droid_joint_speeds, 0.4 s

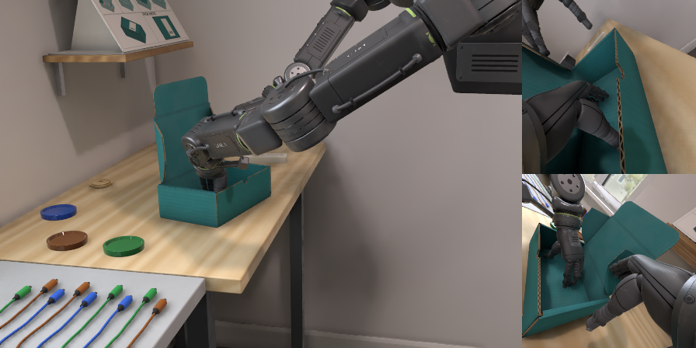R joints 100 32 -143 93 139 17 -31, 591 -107 904, 25 22 -94, 73 60 33, 81, tips 13 -11 103, 19 90 104, 4 89 106, -11 90 102, -24 88 86. L joints 54 15 -70 52 87 -45 -55, 590 22 791, 7 -4 -100, -29 95 -6, 81, tips 12 14 100, 18 -89 104, 3 -92 105, -11 -90 102, -24 -88 86. Torso joints 762. Base. Camera 20 1153 1221, 37 -89 -28, -93 -37 -3

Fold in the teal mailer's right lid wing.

[0.00, -0.01, 0.02, 0.01, 0.15, 0.01, -0.13, 0.00, 0.000, 0.000, 0.000, 0.000, 0.000, 0.000, 0.000, 0.000, 0.000, 0.000, 0.000, 0.000, 0.000, 0.000, 0.000, 0.00, 0.00, 0.00, -0.01, 0.01, 0.00, -0.01, 0.00, 0.000, 0.000, 0.000, 0.000, 0.000, 0.000, -0.001, 0.003, -0.001, 0.000, 0.000, 0.000, 0.000, 0.000, 0.000, 0.001, 0.000, 0.000, -0.002]
